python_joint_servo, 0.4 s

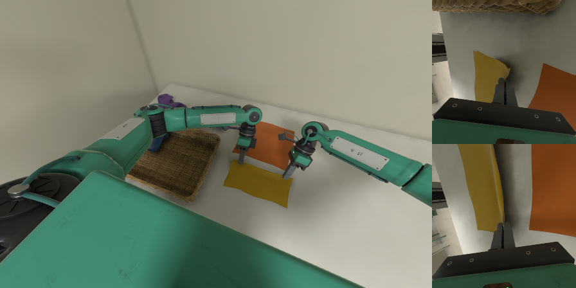R joints 72 33 -92 89 -76 89 -36, 507 -130 29, -50 14 -85, 86 4 -50, 2. L joints 64 23 -79 86 95 -99 -28, 505 63 30, -51 -7 -86, 86 -2 -51, 2. Torso joints 639. Base. Head 22 52. Camera 126 28 623, 57 23 -79, 38 -93 0
right.servo_j([1.250, 0.583, -1.598, 1.559, -1.323, 1.546, -0.631])
right.gripper.move(0.002)
left.servo_j([1.110, 0.407, -1.387, 1.493, 1.650, -1.724, -0.486])
left.gripper.move(0.002)
torso.move(0.639)
base.move(0.000, 0.000, 0.000)
head.move(0.385, 0.906)

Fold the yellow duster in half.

right.servo_j([1.246, 0.558, -1.600, 1.505, -1.309, 1.570, -0.663])
right.gripper.move(0.000)
left.servo_j([1.107, 0.390, -1.386, 1.440, 1.661, -1.735, -0.520])
left.gripper.move(0.004)
